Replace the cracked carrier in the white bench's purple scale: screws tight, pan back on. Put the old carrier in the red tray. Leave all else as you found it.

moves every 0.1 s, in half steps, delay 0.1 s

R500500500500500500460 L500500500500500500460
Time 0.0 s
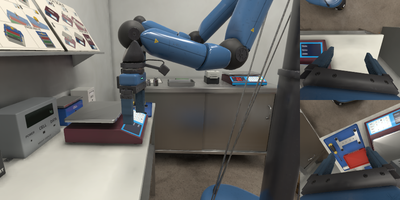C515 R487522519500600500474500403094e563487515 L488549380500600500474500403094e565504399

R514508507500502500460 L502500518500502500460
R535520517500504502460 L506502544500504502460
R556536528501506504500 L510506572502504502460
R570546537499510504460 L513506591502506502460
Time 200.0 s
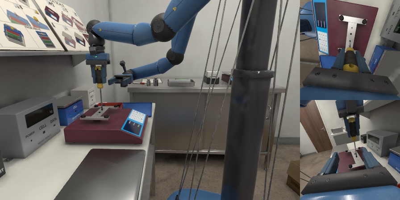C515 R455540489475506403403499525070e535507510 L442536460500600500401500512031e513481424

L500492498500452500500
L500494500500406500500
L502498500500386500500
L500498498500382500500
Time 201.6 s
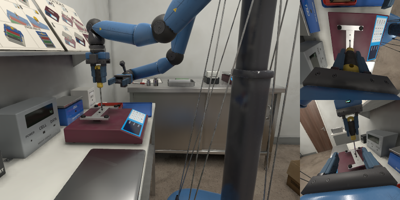C515 R455540489475506403403500525070e535507510 L442535459500600500599500483031e513482423

L500510500500546500500
L500506498500594500500
L500506498500616500500
L498506498498620500500
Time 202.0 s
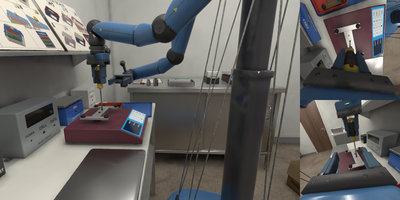C515 R455540489475505403403499525070e535507510 L442536459499600501583501444031e513482423

L498506500498620500500
L498506500498620500500
L500506500498620500500
L500506500498620500500
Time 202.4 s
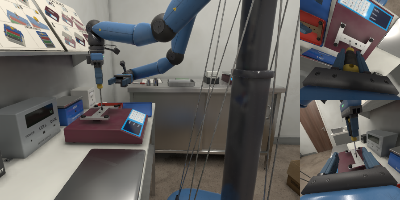C515 R455540489475505403403499525070e535507510 L442536460500600500507500400031e513481423

L500506500500620500500
L500506500500620500500
L500506500500620500500
L502506500498620500500
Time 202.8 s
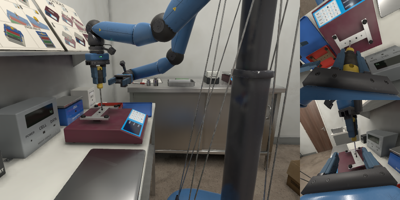C515 R455540489475506403403499525070e535507510 L442536460500600501426501432031e513481424

L502506500498620502500
L502506500500612502500
L502498500500570500500
L500492500500516500500
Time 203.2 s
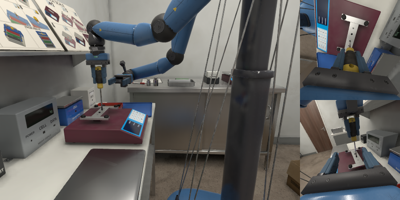C515 R455540489475505403403499525070e535507510 L442536460500600500400500508031e513481424

L500492500500456500500
L500494500500408500500
L500498498500386500500
L500498498500382500500
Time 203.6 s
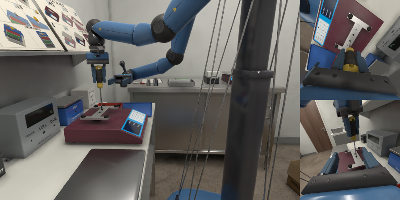C515 R455540489476506403403500525070e535507510 L442535460500600500411500455031e513481424

L500498498500382500500
L500498498500382500500
L500500498500382500500
L500500498500382500500
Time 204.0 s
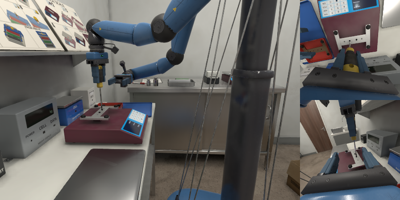C515 R455540489475506403403500525070e535507510 L442535460500600500469500405031e513481424

L502498498500384500500
L502498500500384500500
L502500500502382500500
L502498500502382500500
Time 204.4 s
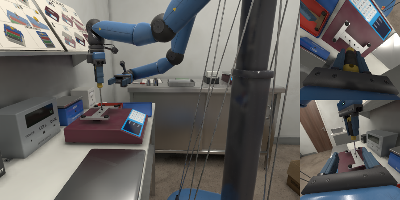C515 R455540489475506403403500525070e535507510 L442535460500600500555500416031e513481424

L504498499500382500500
L502500500500390500500
L502508500500432500500
L500512500500484500500
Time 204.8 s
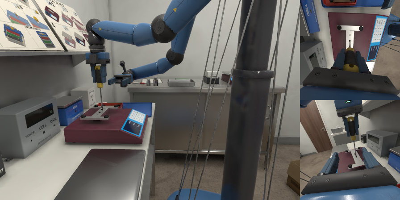C515 R455540489475506403403500525070e535507510 L442535459500600500599500483031e513482423

L500510500498546500500
L500506498498594500500
L500506498500616500500
L500506498500620500500
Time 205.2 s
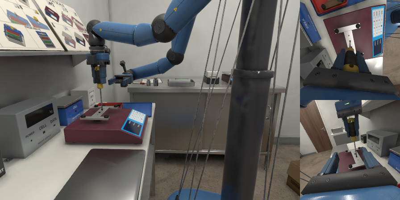C515 R455540489475505403403499525070e535507510 L442536460500600500583501444032e513481423

L500506500498620500500
L500506500498620500500
L500506500498620500500
L500506500500620500500
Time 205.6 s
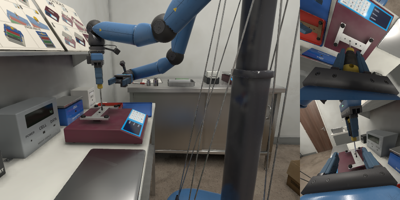C515 R455540489475506403403499525070e535507510 L442536460500600500508500400031e513481423

L500506500500620500500
L500506500498620500500
L500506500498620500500
L500506500498620500500
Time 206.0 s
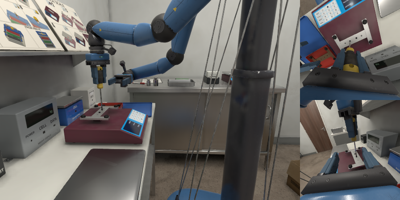C515 R455540489475506403403499525070e535507510 L442536460500600500420500440031e513481424

L500506500498622500500
L502506500500612500500
L502506500500570500500
L500506500500526500500
